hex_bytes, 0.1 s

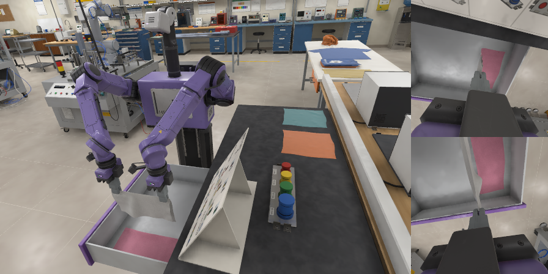R -391 615 705, 0 100 0, -28 1 -96, 2. L -196 615 648, 0 100 1, -28 1 -96, 2. Base. Camera 1502, -4 50 87, 100 7 0

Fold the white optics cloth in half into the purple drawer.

804832854800800800FF57F983184D800800800FFF800800800
